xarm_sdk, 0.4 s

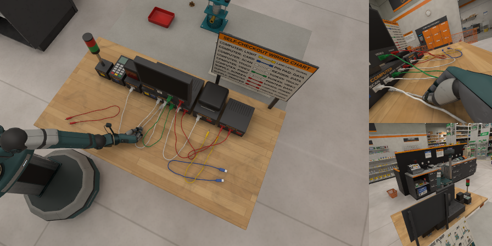R 594 530 860, 11 87 -48, 99 -13 0, 0, tips 17 42 125, 17 51 126, 6 44 67. Base. Camera 997 258 2088, -15 31 -94, 91 42 0
arm.set_servo_cartesian([594.3, 530.4, 860.1, -179.8, -61.1, 82.5])
arm.set_gripper_position(0)
arm.move_thumb(17.2, 42.4, 124.6)
arm.move_index(16.5, 51.4, 125.6)
arm.move_middle(6.5, 43.8, 67.3)
base.move(0.0, 0.0, 0.0)

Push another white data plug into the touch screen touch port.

arm.set_servo_cartesian([590.2, 501.8, 858.8, -179.2, -60.3, 80.8])
arm.move_thumb(17.4, 62.0, 116.3)
arm.move_index(19.9, 32.8, 116.7)
arm.move_middle(6.5, 44.8, 63.5)
